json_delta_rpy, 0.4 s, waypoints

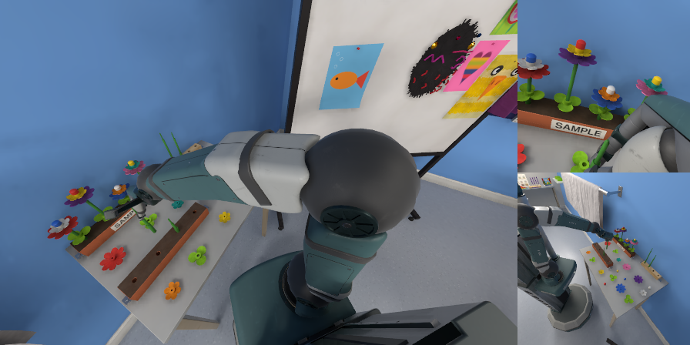R 369 402 170, -14 35 -93, 92 39 1, 0, tips 17 38 125, 17 56 126, 6 45 63. Base. Camera 15 148 637, 64 -21 -74, -32 -95 0

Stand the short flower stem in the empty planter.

{"arm": {"position": {"x": -121.8, "y": 49.8, "z": -1.4}, "rotation": {"roll": -0.1, "pitch": 0.5, "yaw": 14.8}, "thumb": {"thumb_x": 1.2, "thumb_y": 14.3, "thumb_z": -5.2}, "index": {"index_x": 1.9, "index_y": -15.1, "index_z": -5.2}, "middle": {"middle_x": 0.0, "middle_y": -0.5, "middle_z": 0.6}}}
